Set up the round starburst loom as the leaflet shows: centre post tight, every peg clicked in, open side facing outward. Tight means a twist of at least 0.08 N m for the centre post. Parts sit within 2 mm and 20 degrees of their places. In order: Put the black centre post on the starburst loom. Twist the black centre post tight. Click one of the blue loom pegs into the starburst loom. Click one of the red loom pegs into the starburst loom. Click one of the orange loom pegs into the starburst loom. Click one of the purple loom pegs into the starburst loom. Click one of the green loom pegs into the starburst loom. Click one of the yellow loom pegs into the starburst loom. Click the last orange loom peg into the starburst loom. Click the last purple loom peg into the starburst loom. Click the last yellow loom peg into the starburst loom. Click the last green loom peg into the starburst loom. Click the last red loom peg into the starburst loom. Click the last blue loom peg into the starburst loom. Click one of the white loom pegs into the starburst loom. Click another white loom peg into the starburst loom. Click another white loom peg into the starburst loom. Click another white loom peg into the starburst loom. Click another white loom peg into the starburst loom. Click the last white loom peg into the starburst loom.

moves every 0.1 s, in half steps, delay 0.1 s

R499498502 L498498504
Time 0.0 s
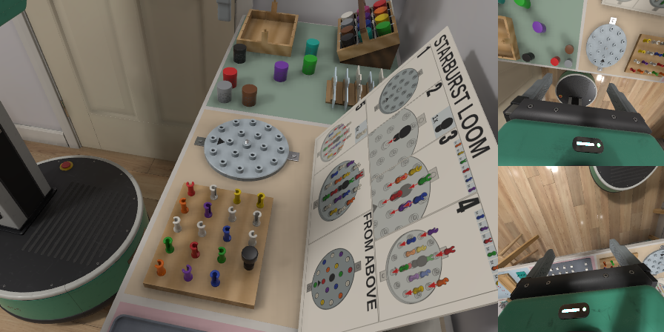C547 R417573302500600499522501598110e335540264 L497565405500600500479500402110e475523495

R509500504 L497496507
R523502508 L495492515
R553506514500498500500 L493484530
R584510522 L490476543
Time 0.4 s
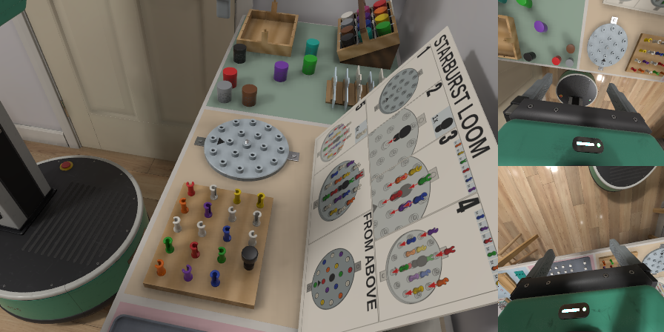C547 R422574303500600500522500598110e341537263 L496564408500600500479500402110e475523498

R608516528500498500500 L486468557
R620518529 L484464567
R625520529499498497500e626470516 L481458573
R625522529e623474524 L479458572
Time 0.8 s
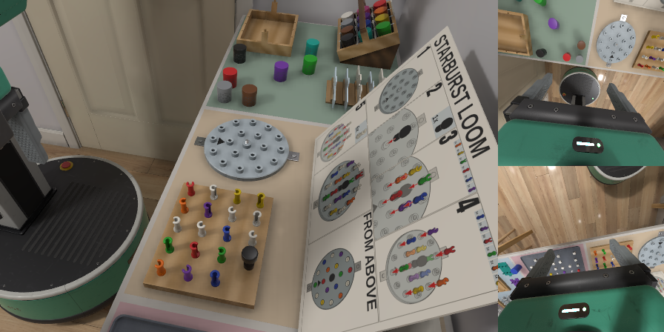C547 R447579308499600500520500598110e366531265 L494557421500600500479500402110e472520510

R620522529499498497500e618482530 L481462568
R613524526e609490535 L484466561e479484548
R591520521501498498500e587496532 L486474546e479476537
R562514514 L489480530e482474525
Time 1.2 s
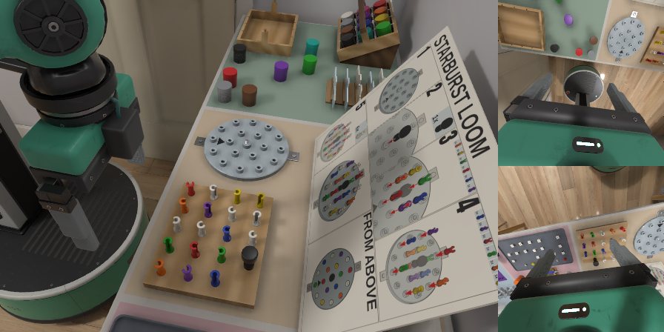C547 R471584313499600500519500598110e388528271 L490550434500600500478500402110e467517521

R530506507 L493490516e491484511
R510502502
R500498500 L497498503
hold
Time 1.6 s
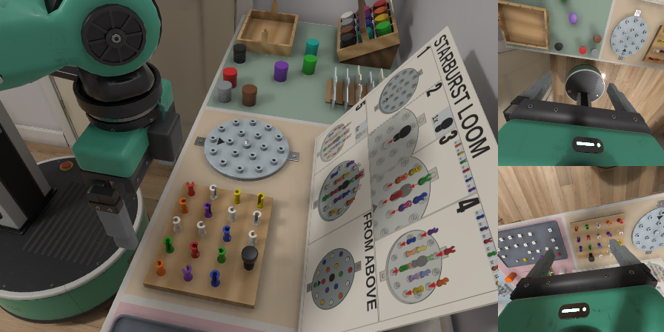C547 R475585314500600500519500598110e391528273 L490549436500600500478500402110e465514523

hold
L499498502
hold
hold
R497496503 L497496503
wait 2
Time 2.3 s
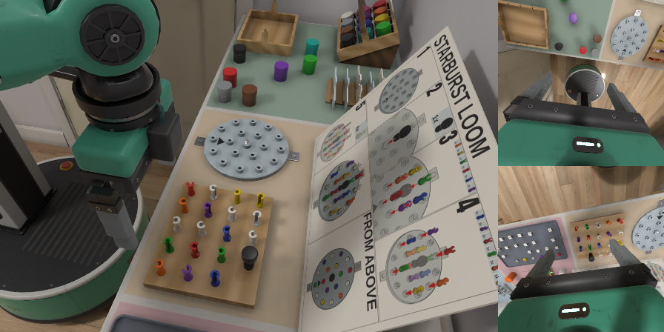C547 R475585314500600500519500598110e391528273 L490549436500600500479500402110e465514523

R497496501
hold
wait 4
R511506500500498500460
R526514501500500500460
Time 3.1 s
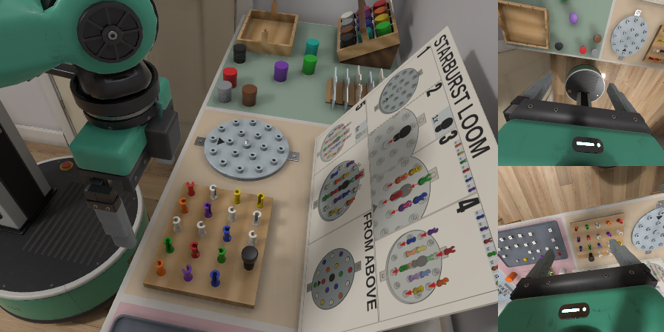C547 R475585314500600500519500598110e392528273 L489549436500600500479500402110e465514523

R552530501500500500460
R576544501498500499460
R591556501498500499464 L499500502
R594564500e582524552
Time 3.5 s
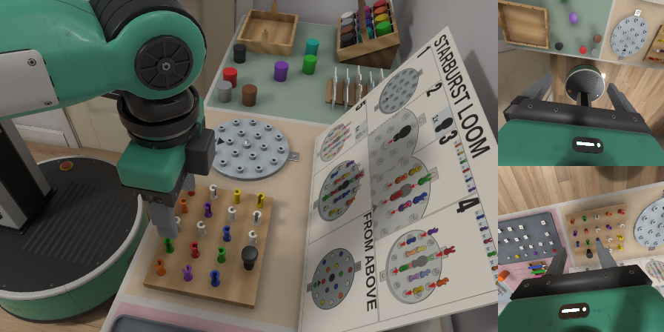C547 R485591314499600500518500598048e400531277 L489549436500600500479500402110e465514523

R583570500
R567570501
R539556502
R513538499
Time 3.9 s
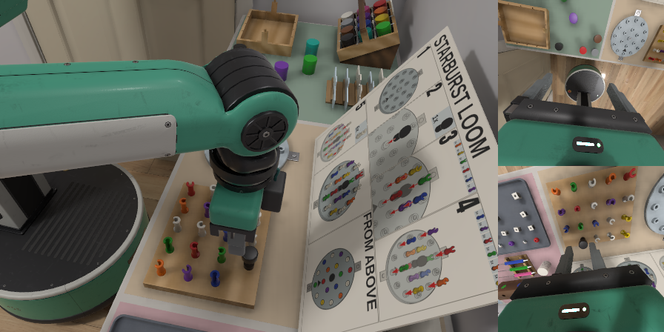C547 R504607314499600500518500598033e416538288 L490549436500600500478500402110e465514523

R500518500
hold
hold
hold
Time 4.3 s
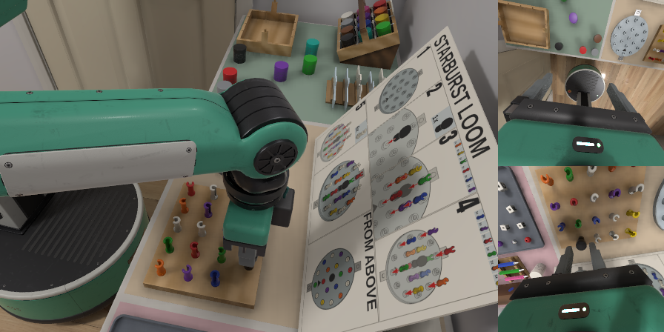C547 R505611314500600500518500598033e417539288 L489549436500600500479500402110e465514523

hold
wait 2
R499508502
R499520502
R499524502
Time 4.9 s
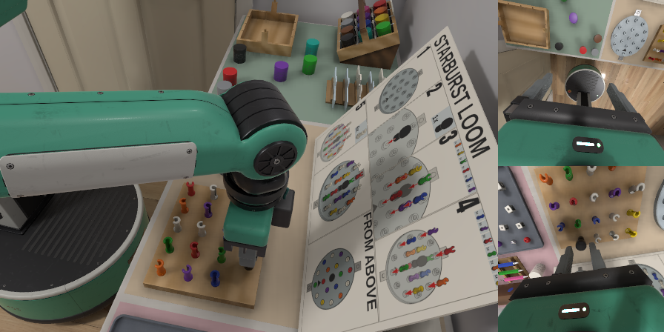C547 R505613314500600500518500598033e417540288 L489549436500600500479500402110e465514523

R497522501
R497516501
R497508501
hold
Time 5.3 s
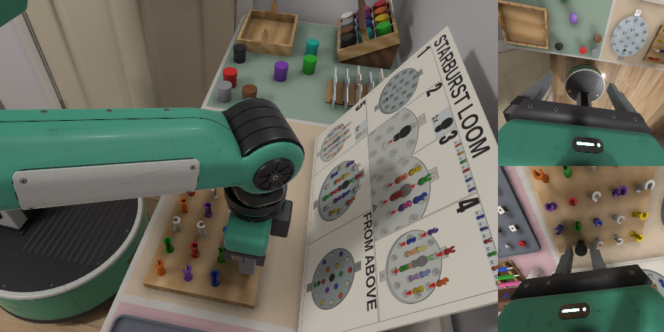C547 R505617314500600500518500598033e417542288 L490549436500600500479500402110e465514523

hold
R499498502500502500467
hold
hold
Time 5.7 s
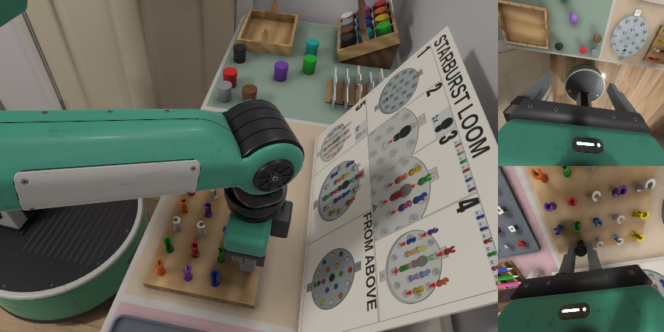C547 R505617314500600500519500598022e417542289 L490549436500600500479500402110e465514523

hold
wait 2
R497480501
R498462505500498500500
R498444530500488500500
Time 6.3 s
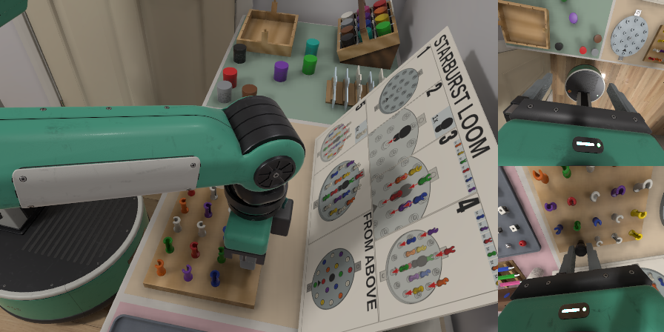C547 R505614314500600500519500598022e417541288 L490549436500600500479500402110e465514523

R495440561500478500500
R496456599500470500500
R497478626500466500500e538488538
R497494636500462500500e546494549
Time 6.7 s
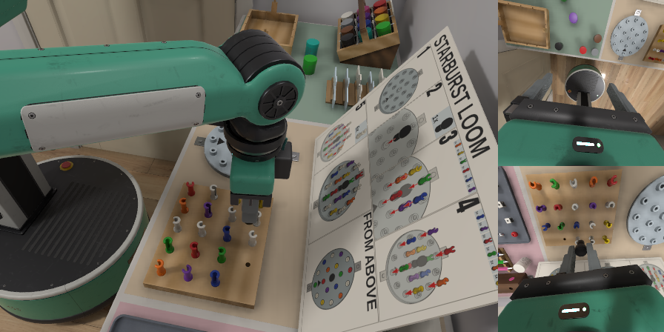C547 R505605333500600500499500600022e421537293 L489549436500600500479500402110e465514523

R496496638500462500500e551494558
R494500637500462500500
R497498636500464500500
R496514627500468500500
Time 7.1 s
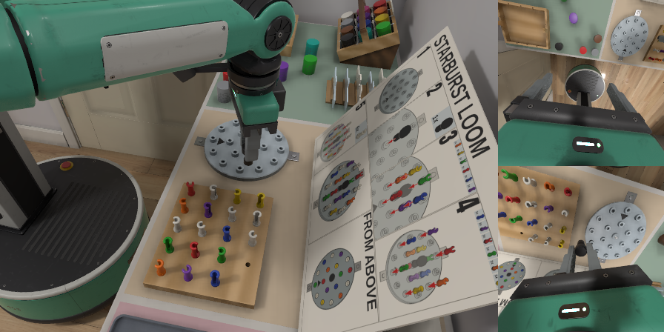C547 R504605362500600499471501596022e432536305 L490549436500600500479500402110e465514523

R495526611500472500500
R496534573503478499500
R498534534503484499500
R497520507500492500500
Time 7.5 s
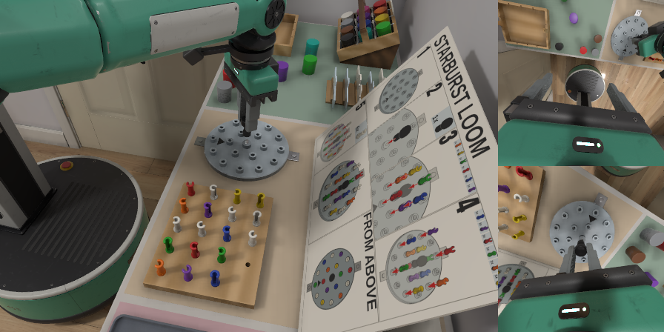C547 R504612379500600500455500590022e438540315 L490549436500600500479500402110e465514523

R496506500500496500500
hold
R498498499
hold
hold
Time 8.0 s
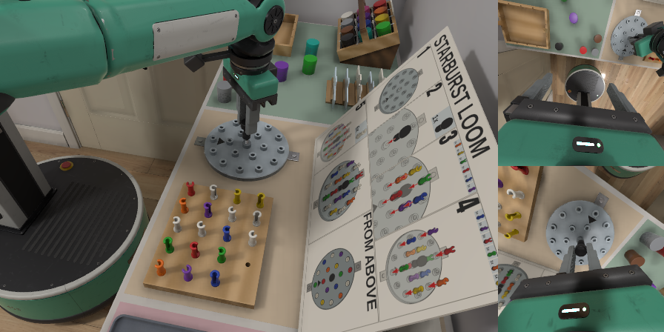C547 R504613379500600500454500589022e438540315 L490549436500600500479500402110e465514523

hold
hold
hold
R497498497
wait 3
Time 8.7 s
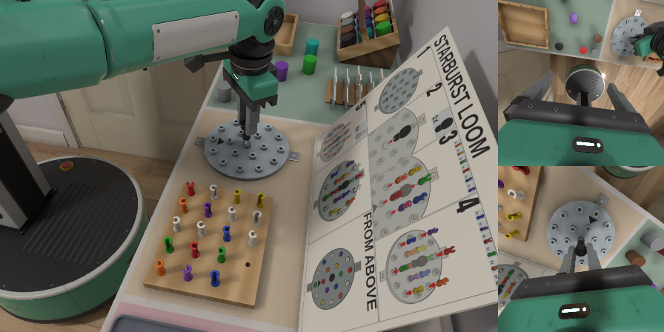C547 R504613378500600500454500589022e438540315 L490549436500600500479500402110e465514523

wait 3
R500500500
R500502500
R500506500
R498508499
R498508499
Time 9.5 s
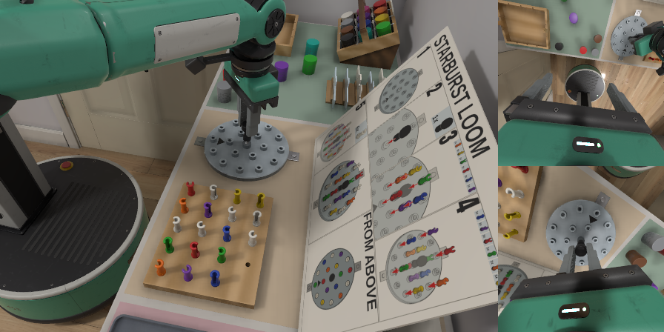C547 R504614378500600500454500589022e438541315 L490549436500600500479500402110e465514523

R498506499
R498504499
hold
hold
R498500499500550500500
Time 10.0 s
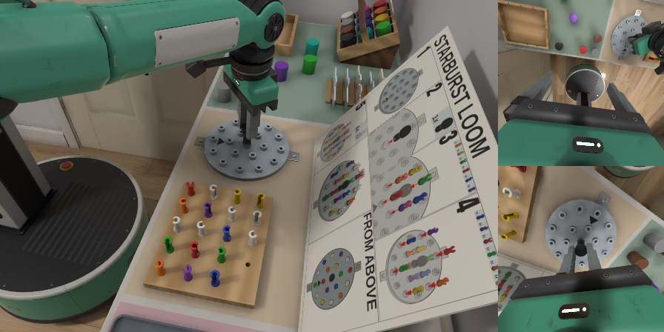C547 R504615378500600500454500589022e438542315 L489549436500600500479500402110e465514523

R498502499500598500500e503498503
R498502499500618500500
R498502499500620500500
R498502499500620500500
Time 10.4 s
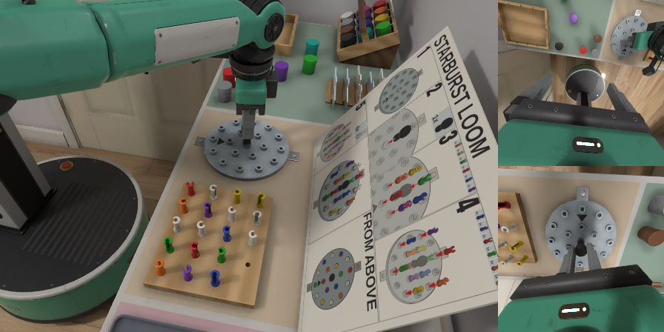C547 R504615378500600500518500598022e438541315 L489549436500600500479500402110e465514523

R498502499500622500500e502498505
R498502499500622500500
R498502499500620500500
R498502499500620500500
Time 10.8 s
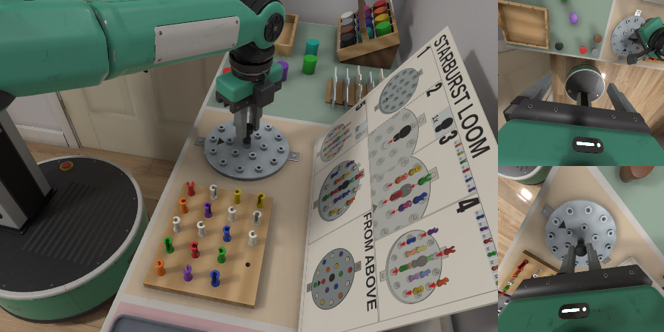C547 R504615378500600500588500548022e438540315 L490549436500600500479500402110e465514523

R498502499500620500500e502494505
R498502499500620500500
R498502499500620500500
R498502499500622500500
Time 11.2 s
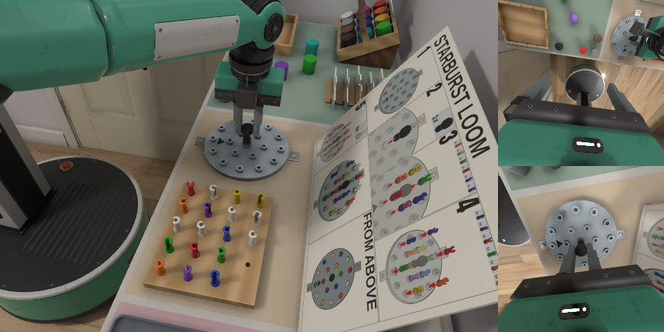C547 R504615378500600500597500475022e438538316 L489549436500600500479500402110e465514523

R498502499500622500500
R498502499500618500500
R498502499500618500500
R498502499500620500500e502496505
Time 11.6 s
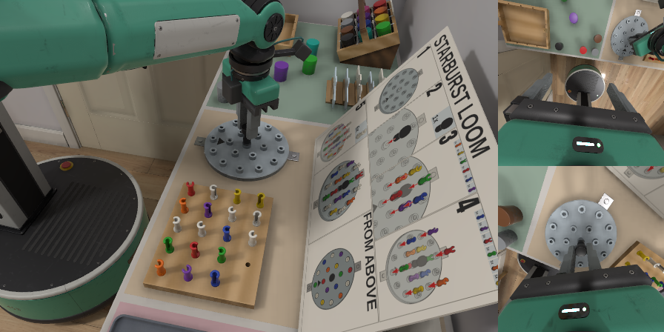C547 R504615378500600500532500405022e438538316 L490549436500600500479500402110e465514523

R498502499500620500500
R500502500500622500500
R498502499500620500500
R498502499501620498500e502490505
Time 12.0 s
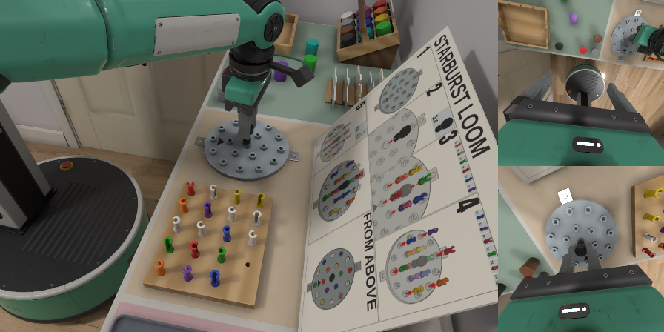C547 R504615378500600499448499415022e439536317 L489549436500600500479500402110e465514523

R498502499501622498500
R498502499500620500500
R499502497500620500500
R499502497500620500500
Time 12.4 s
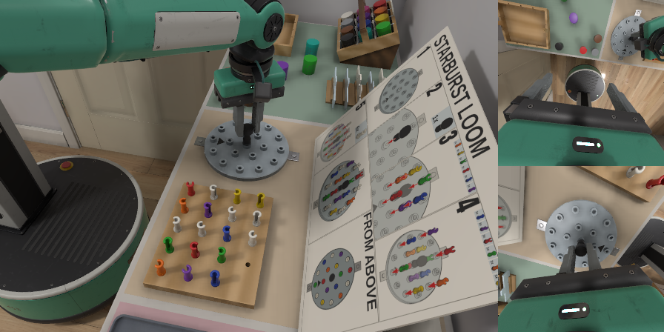C547 R504615378500600500401500485022e439534317 L490549436500600500479500402110e465514523

R499502497500612500500
R498502499501572498500
hold
R498502499500504500500
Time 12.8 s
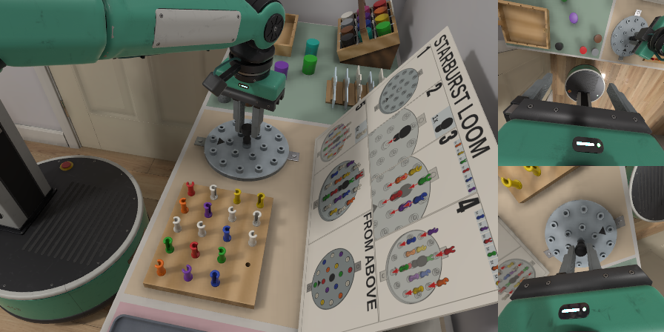C547 R504615378500600500412500548022e439532317 L490549436500600500479500402110e465514523

hold
hold
R498498499500500500500
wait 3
R498498499500500500510
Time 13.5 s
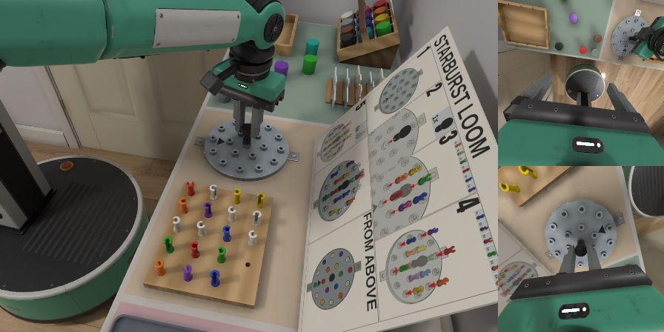C547 R504615378500600500413500549022e439532318 L490549436500600500479500402110e465514523

R498498499500500500507
R498498499500496500500
R498498499500462500500
R498500499501418498500
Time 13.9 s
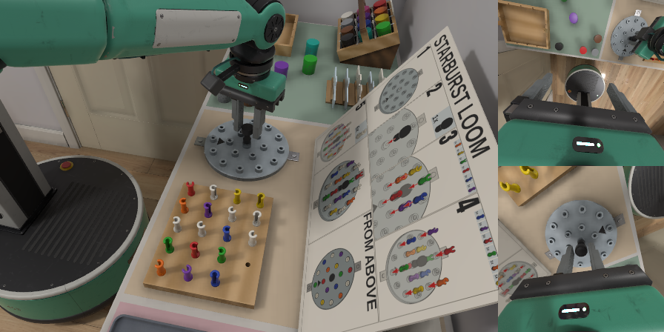C547 R504615378500600500408500539029e439533317 L490549436500600500479500402110e465514523

R498500499501394498500
R498500499500388500500
R497498501498388499500
R497498501498386499500
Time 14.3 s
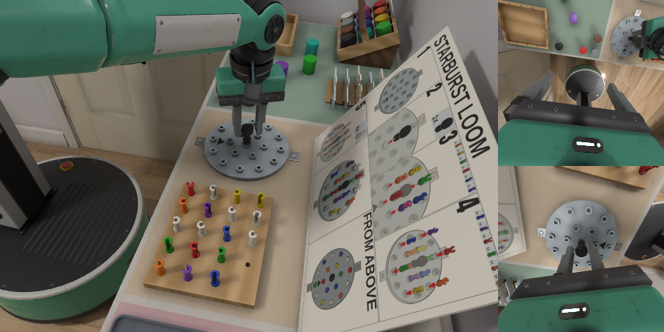C547 R504616378500600500408500461029e439535317 L490549436500600500479500402110e465514523

R498498499500386500500e501504503
R498498499500388500500
R498498499501388498500
R496498498501386498500
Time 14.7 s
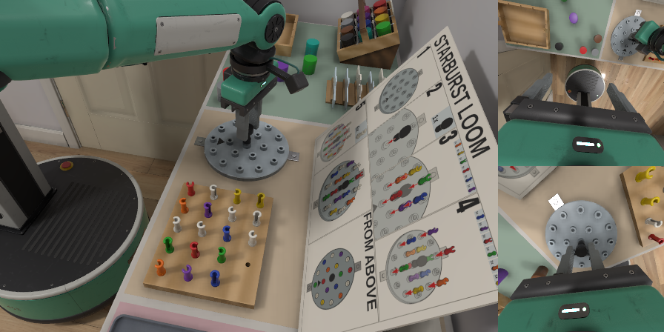C547 R504616378500600500466500406029e438536316 L490549436500600500479500402110e465514523

R496498498500386500500
R497500501500386500500
R499500502500388500500
R498498499500388500500
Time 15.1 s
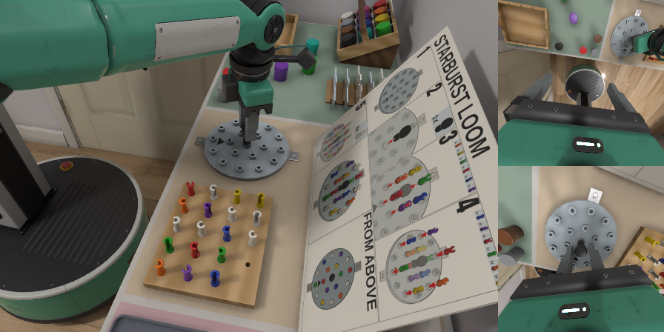C547 R504616378500600500538500407029e438538316 L490549436500600500479500402110e465514523

R498496499501388498500e503504503
R498498499501388498500
R498498499500388500500
R496500498500388500500
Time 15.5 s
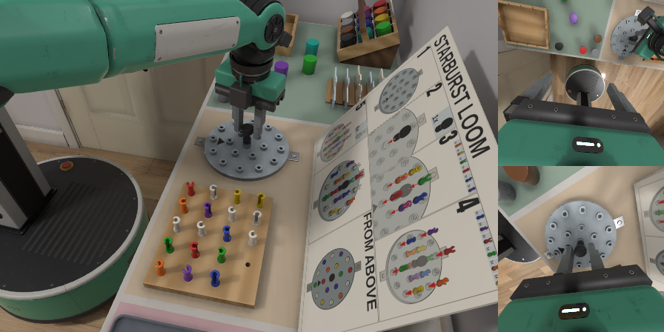C547 R504616378500600500597500475029e438539316 L490549436500600500479500402110e465514523

R498498499500388500500
R498498499501386498500
R497498501501388498500e501500503
R496498500498388499500
